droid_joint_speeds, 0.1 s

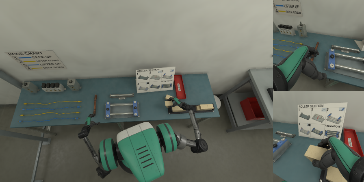R joints -50 50 40 107 106 -47 -7, 332 -419 152, 10 64 -76, 99 -17 -1, 45, tips 15 16 124, 22 75 125, 4 76 126, -13 75 121, -27 73 109. L joints -24 14 34 132 56 -74 18, 352 307 191, 18 -58 -79, -95 -31 1, 76, tips 15 -1 125, 21 -92 126, 4 -93 125, -12 -93 122, -28 -94 107. Torso joints 408. Base. Camera -36 34 1511, 40 -11 -91, -26 -97 1

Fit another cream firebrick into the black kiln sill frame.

[0.00, 0.01, -0.01, 0.01, -0.01, 0.01, 0.02, 0.69, 0.000, 0.000, 0.000, 0.000, 0.000, 0.000, 0.000, 0.000, 0.000, 0.000, 0.000, 0.000, 0.000, 0.000, 0.000, 0.02, 0.01, 0.00, -0.03, 0.00, 0.00, 0.00, 0.20, 0.000, 0.000, 0.000, 0.000, 0.000, 0.000, 0.000, 0.000, 0.000, 0.000, 0.000, 0.000, 0.000, 0.000, 0.000, 0.000, -0.013, -0.219, 0.00]
